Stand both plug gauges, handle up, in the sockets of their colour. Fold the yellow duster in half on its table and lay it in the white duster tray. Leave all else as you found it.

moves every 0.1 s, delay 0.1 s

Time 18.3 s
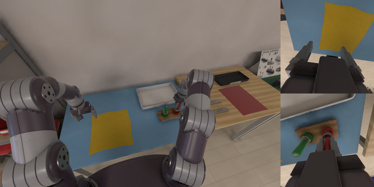C546 R571681387500600500598500520024e557572340 L415654346500600500597500525094e430549298

R499503499
R499503499
R500504499
R500504499
R500504499
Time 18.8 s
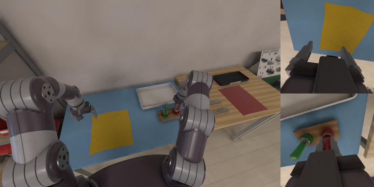C546 R571685387500600500598500520024e558575341 L415654346500600500597500525094e430549298

R499503499
R499503498
R499503498
R499505498
R499504499
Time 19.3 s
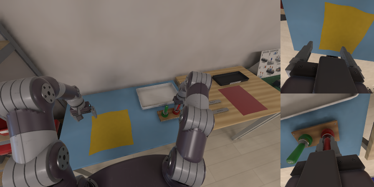C546 R571688387500600500598500520024e558577342 L415654346500600500597500525094e430549298

R499504499
R499503499
R499503499
R499504499
R499504499
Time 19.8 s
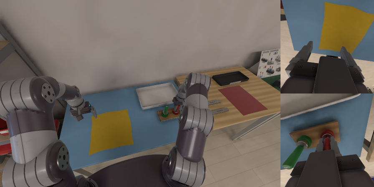C546 R571690387500600500598500520024e558579343 L415654346500600500597500525094e430549298

R499498499
hold
hold
hold
hold
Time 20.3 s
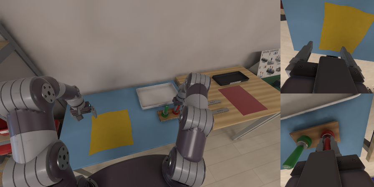C546 R571690387500600500598500520024e558578342 L415654346500600500597500525094e430549298

hold
R499499499500500500531 L500502496500503500460
R499497499 L500506493500507500460
R499487499 L500509490500511500460
R499473498 L500511489500513500484
